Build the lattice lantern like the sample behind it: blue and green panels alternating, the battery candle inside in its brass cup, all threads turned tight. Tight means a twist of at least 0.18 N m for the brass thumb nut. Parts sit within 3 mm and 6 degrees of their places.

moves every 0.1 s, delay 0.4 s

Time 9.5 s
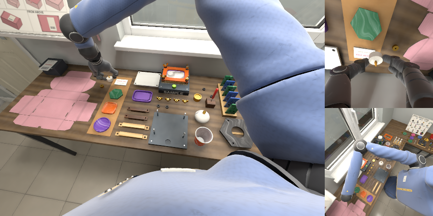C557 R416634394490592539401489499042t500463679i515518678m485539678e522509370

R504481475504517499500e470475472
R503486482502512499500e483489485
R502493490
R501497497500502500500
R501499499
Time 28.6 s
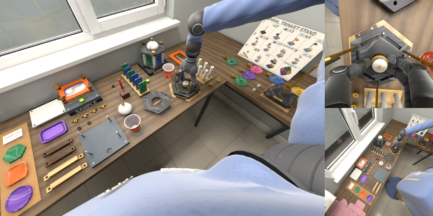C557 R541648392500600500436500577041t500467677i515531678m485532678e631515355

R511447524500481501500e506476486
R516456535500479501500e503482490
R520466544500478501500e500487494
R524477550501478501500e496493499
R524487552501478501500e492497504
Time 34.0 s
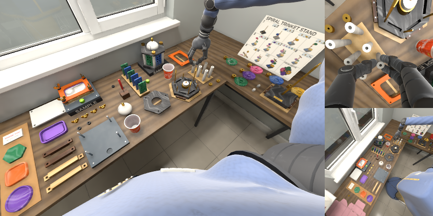C557 R560636433493600500400493502008t500484676i515512678m485517678e633514354

R464479462t500513494m500489496e495490499
R470485468e495494501
R479493478e496498502
R486500485e497502503
R493505492t500510496i500493497m500491496e499505503
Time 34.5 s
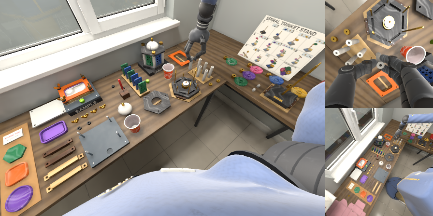C557 R549619421493600501400493502007t500484676i515511677m485517678e634506351

R497505497t500508497i500494498m500492497
R499503499
hold
hold
hold
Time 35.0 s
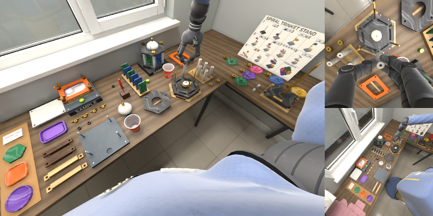C557 R539617411494600501400494502006t500485676i515511677m485517678e632504351

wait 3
R499499498
R500501497501500501500
R500502497501500502500
R500503498
R499504499
R499504499
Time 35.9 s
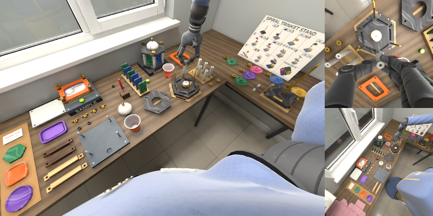C557 R539618411493600500400493502007t500484676i515511678m485517677e632505351

R499502499
hold
hold
hold
R499509499
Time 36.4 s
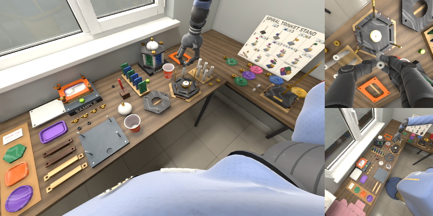C557 R539621410492600501400492502007t500484676i515511678m485517677e634507351

R499519499
R499523499e499512505
R499520499e499509504
R499511498
Rt500508497i500494498
Rm500491497
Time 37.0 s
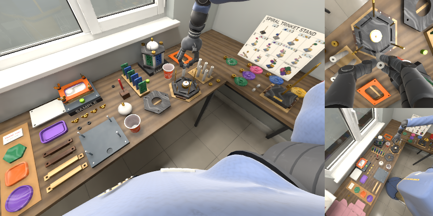C557 R539626410492600501400492502007t500484676i515511678m485517677e633509352

R500499499
Rt500507497i500495498m500493497
Rt500502499i500498499m500498499
R499499499500501500500t500499500i500501500m500501500
Rt500498500i500502500m500502500
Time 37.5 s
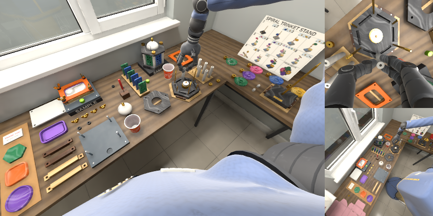C557 R539631410492600501400492502007t500484676i515511678m485516677e633511353

R499498499500499499500t500497500i500504500m500503500
R500489499t500496500i500505500m500504500
R500478499t500494500i500511500m500507500
R503464500i500509500m500505500
R509458503i500506500m500501500e507483489
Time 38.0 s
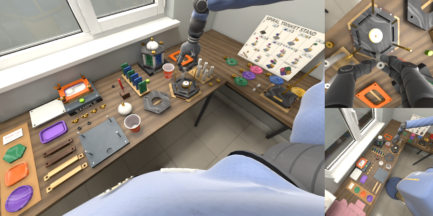C557 R539631410491600501400491503009t500483676i515512678m485518677e633511353

R525474510e512491488
R540497516t500499500e517504489
R548514519e518512491
R546519519499500499500
R537519515
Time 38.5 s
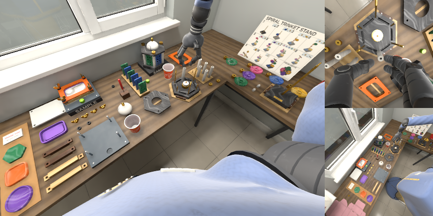C557 R542618411492600501400492502024t500476676i515523678m485524677e635505350

R526516510
R515512506
R507510502
R502508500
R500506499
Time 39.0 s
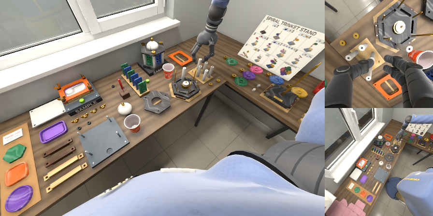C557 R564624421492600499400492502025t500475676i515523678m485523677e643510345

hold
hold
hold
hold
hold
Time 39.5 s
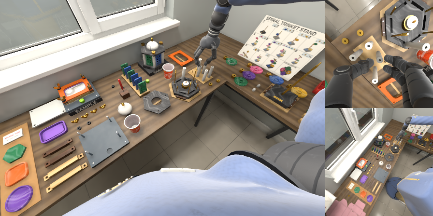C557 R569630423493600500400493502025t500475676i515523678m485523677e645513345

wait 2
R499506499
R498513499e498506504
R499515499e496505505
R499512499e498507504
R499507499
hold
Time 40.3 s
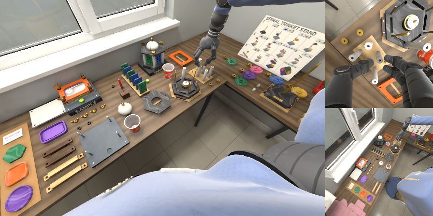C557 R569631423493600500400493502025t500475676i515523678m485523677e645514345

hold
Rt500504500i500497500m500498500
Ri500496500m500497500
R500499499t500504500
Rt500504500i500496500m500497500
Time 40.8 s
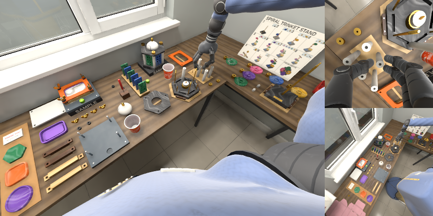C557 R568638423493600500400493502025t500475676i515523678m485523677e644516347

Rt500504500i500496500m500497500
Rt500504500i500496500m500497500
Rt500504500i500496500m500497500
Rt500501500i500496500m500497501
Rt500499500i500501500m500500501
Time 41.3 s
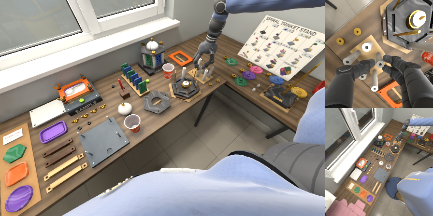C557 R569638423493600500400493502017t500480676i515519678m485520677e644516347

Rt500505498i500497499m500498499
Rt500511495i500493497m500494497
Rt500515494i500489496m500491496
R499496499m500491496
R499489499m500490496
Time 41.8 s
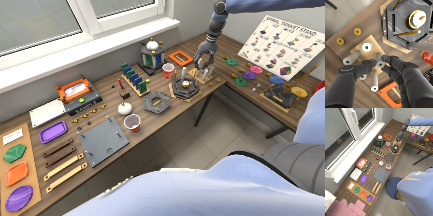C557 R569638423493600500400493502011t500483677i515515678m485517678e644516347

R499479498i500490496
R499468498
R498459497e500484494
R494450492e500479492
R490445484e501477490
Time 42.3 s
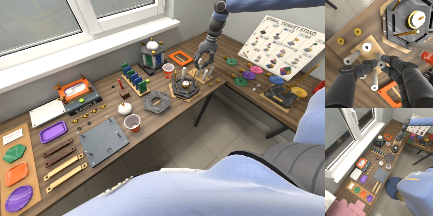C557 R569637423493600500400493502006t500486675i515514678m485516677e644515346

R484450474e502481490
R480460467e502483490
R480471468e500484492
R482481473e497481493
R487492481e496486496
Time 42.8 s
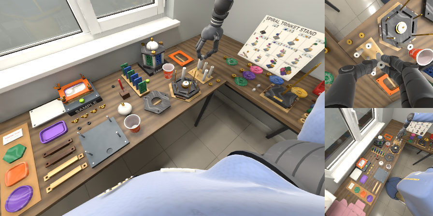C557 R567616421493600501400493502006t500486675i515514677m485516677e646505341

R491499487e498495499
R495504493
R498504497
hold
hold
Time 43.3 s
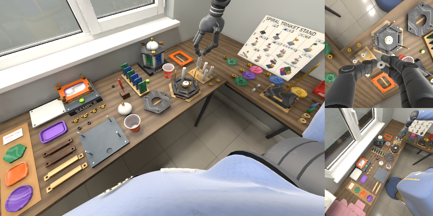C557 R558600406493600501400493502006t500486675i515514677m485516677e646495336

R499499498
hold
hold
hold
hold
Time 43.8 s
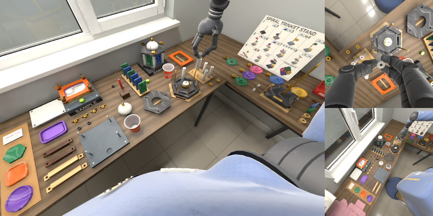C557 R557602404493600500400493502006t500486675i515514677m485516677e645496336

R499499499500500501500
R500501499500500502500
R500502499
R500503498
R499503498
R498503499
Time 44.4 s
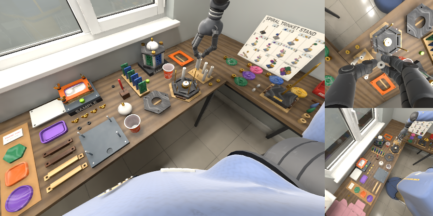C557 R557602404492600500400492502006t500486675i515514677m485516677e646496336

R499502499
R499500499
hold
hold
R499508499
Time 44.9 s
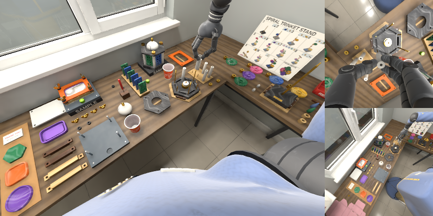C557 R557605404491600500400491502006t500486675i515514677m485516677e647498336

R499519499
R500529499e502515506
R499535499e501516507
R499537499e501518508
R499536498t500511496m500490496e501519508
R499530498
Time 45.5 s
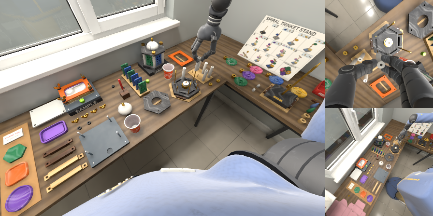C557 R557609404491600500400491502006t500486675i515514677m485516677e647501338

R499521499501500501500e504520504
R499510499e505515501
Re502508501
hold
hold
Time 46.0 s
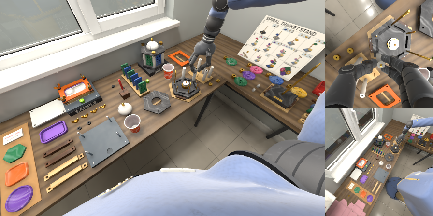C557 R557629404491600500400491502006t500486676i515514677m485516677e646509342

R499499499500501500500t500508496i500493497m500492497
Rt500503499i500497499m500497499
Rt500499500i500501500m500501500
R499497499500499500500t500498500i500502500m500502500
R500488499t500497500i500504500m500504500
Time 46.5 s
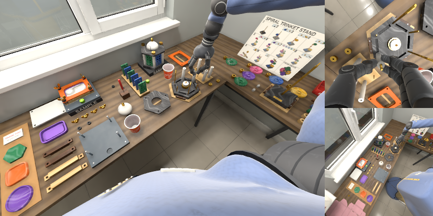C557 R556632404491600500400491502006t500486676i515514677m485516677e647512343

R501475499t500496500i500504500m500504500
R505457501t500493500i500506500m500507500e503484490
R513451504500500499500m500504501e505481487
R531472512m500502501e510493487
R546503518500500498500e515508489
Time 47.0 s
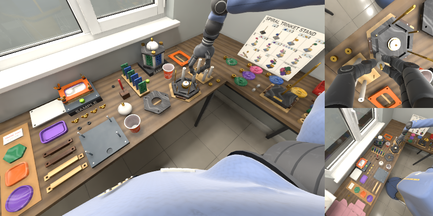C557 R557630404491600500400491502012t500483676i515516677m485518677e647512342

R542524516e512516495
R528530510e507516500
R513526505i500501501
R503519500
R499512498
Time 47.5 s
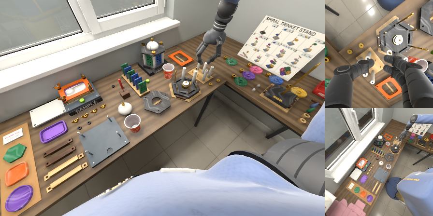C557 R570616409492600500400492502024t500476676i515522678m485523678e653507336

R500507498
R500503499
hold
R499498499500500499500
Rt500499501
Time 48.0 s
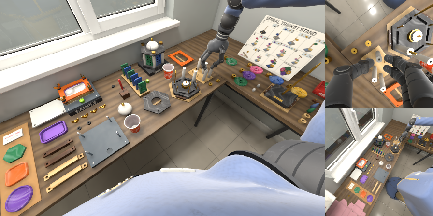C557 R577629412492600500400492502024t500476676i515523678m485523678e655513336

hold
hold
hold
R499505499
R498512499
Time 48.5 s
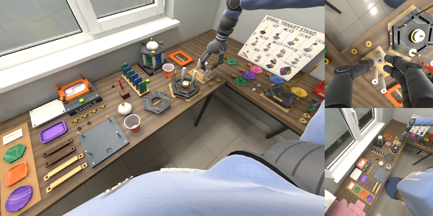C557 R577630412493600500400493502025t500476676i515523678m485523678e654513336

R498515499
R499513499
R500507499
hold
hold
Rt500505500i500495500m500496500
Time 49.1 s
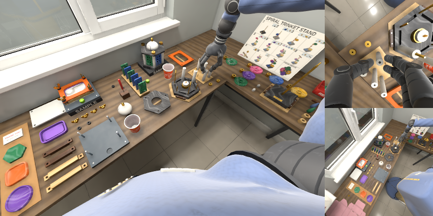C557 R577635412493600500400493502025t500475677i515523678m485523678e654515337

R499499499t500506500i500494500m500495500
Rt500506500i500494500m500495500
Rt500506500i500494500m500495500
Rt500506500i500494500m500495500
Rt500506500i500494500m500495500
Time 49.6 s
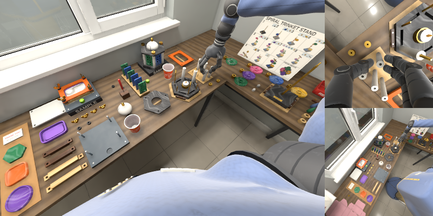C557 R577637412493600500400493502024t500476677i515523678m485523678e654516338

Rt500503498i500497498m500498499
Rt500508496i500494497m500494498
Rt500513493i500490495m500490495
Rt500515493i500489495m500489495
R499496499i500489496
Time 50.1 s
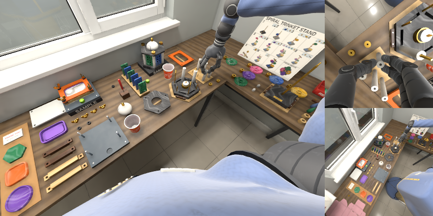C557 R577637412493600500400493502009t500483678i515515679m485516679e654516338

R499488498t500512496i500491497m500491497e500495498
R499478498t500509497i500493498m500493498e501491496
R498464499e502488494
R496453499e500483494
R489445497t500511496i500491497m500491497e496478495
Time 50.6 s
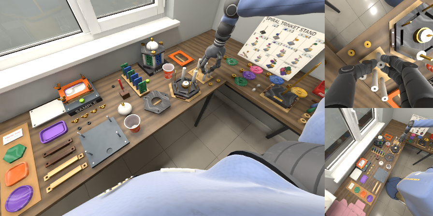C557 R577637412493600500400493502006t500485676i515514678m485515677e654516338

R480443494t500512495i500490496m500490496e491475498
R466448491t500514494i500489496m500489496e484475504
R454457489e478477510
R445470487e472481516
R441481485e469484519
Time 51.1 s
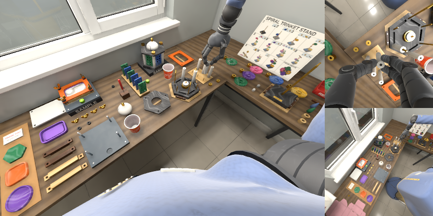C557 R576621412493600501400493502007t500485676i515514678m485516678e654508334

R438488484e467487520
R439492484e467490520
R448498487e471494518
R459503489500500501500
R474507493
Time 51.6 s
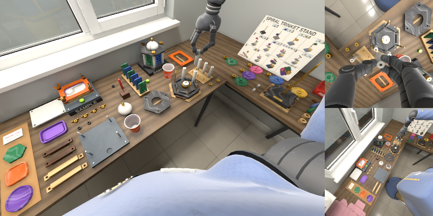C557 R551598406494600501400494502006t500485676i515514678m485515678e641495340

R486509496
R494509498
R498506498
R499502498
hold
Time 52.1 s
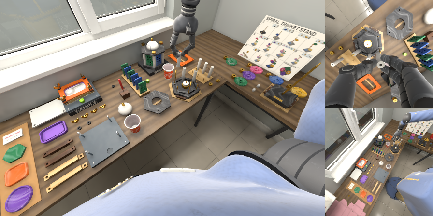C557 R526598400494600500400494502006t500485676i515514678m485515678e626491349

hold
hold
hold
hold
hold
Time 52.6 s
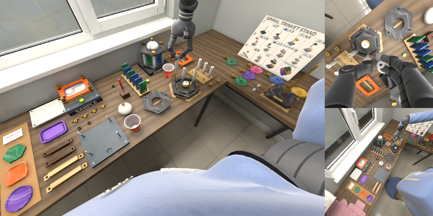C557 R524601399493600500400493502006t500485676i515514678m485515678e625493351

R500499499
R500501499500500501500
R500502499
R500502499501500501500
R499502499
R499502498
R499503498
R499504499
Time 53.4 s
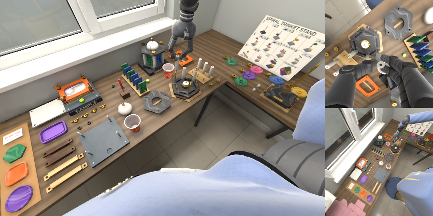C557 R525602399492600500400492502006t500485676i515514678m485515678e626494350

hold
R500500499
hold
hold
hold
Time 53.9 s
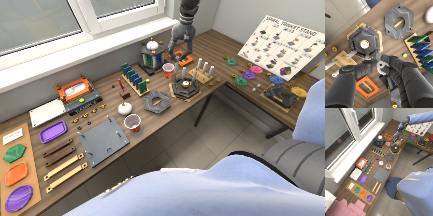C557 R525605399492600501400492502006t500485676i515514678m485515678e627495351

R498508499e498504503
R498519499e499509505
R499529499e499516508
R499535499e501521509
R499538498e500523510
R499536498e499521509
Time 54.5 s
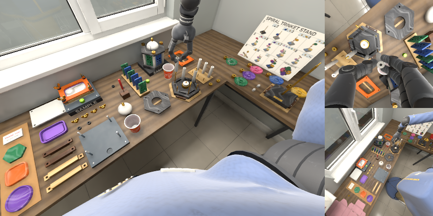C557 R525605400491600501400491502006t500485676i515514678m485515678e626496351

R499529499
R499521499
R499510498
hold
R499499499
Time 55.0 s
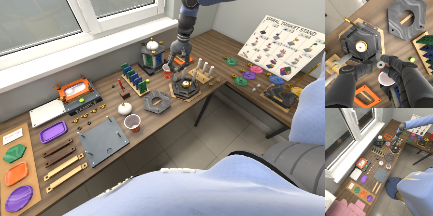C557 R524626399492600501400492502006t500485676i515514678m485515678e625505356

hold
Rt500510496i500492497m500492497
R499500499500501500500t500503499i500497499m500497499
Rt500499500i500501500m500501500
Rt500498500i500502500m500502500
R499498499500499500500t500497500i500504500m500504500
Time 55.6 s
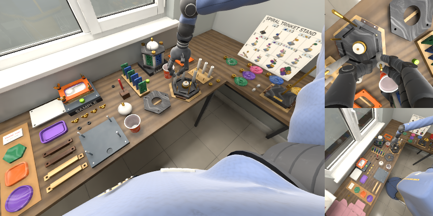C557 R524632399491600501400491502006t500485676i515513678m485515678e625509357

R500488499t500496500i500505500m500504500
R501474499500499500500t500492500i500509500m500508500
R506458501500497500500t500494500i500506500m500505500e505480489
R513451504500495499500m500503500e510475484
R530461510500493499500e519484481
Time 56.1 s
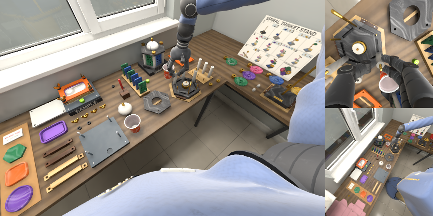C557 R524631399491600501400491502012t500482677i515516678m485518678e625509357

R547481515500492499500e527498481
R557500519499492499500e531507482
R559512520499492499500e528512485
R558517519500491499500e526514486
R557516518501491499500e524514486
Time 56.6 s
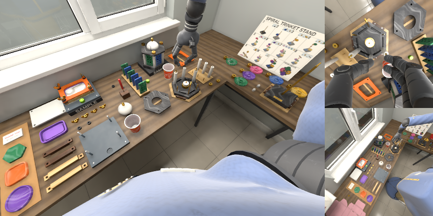C557 R535612403492600501401492493025t500475677i515523678m485523678e631499350

R558515518501492499500e521513487
R557515518501493499500e517513490
R549515516500494499500
R538514512500495499500
R524513508
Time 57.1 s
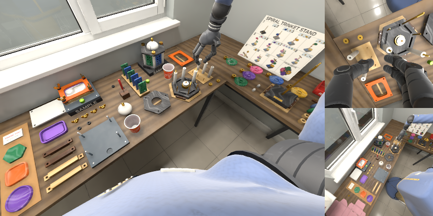C557 R567619414492600498403492477025t500475677i515523678m485523678e646505341

R514510504501499499500
R505508501501499499500
R501506500
R499503499
hold
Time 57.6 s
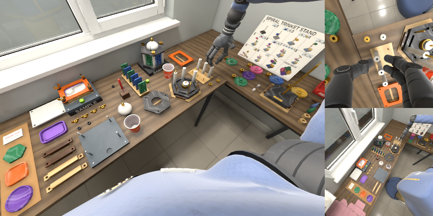C557 R588628421492600497405492469025t500475677i515523678m485523678e653511336

hold
hold
hold
hold
hold
R499505499
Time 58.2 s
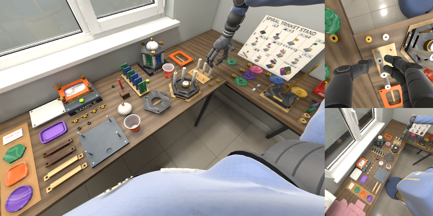C557 R589631422493600498406492468025t500475677i515523678m485523678e653512337

R498512500
R498515500e500517506
R499513499e502518504
R500507498e502512502
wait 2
R499498499
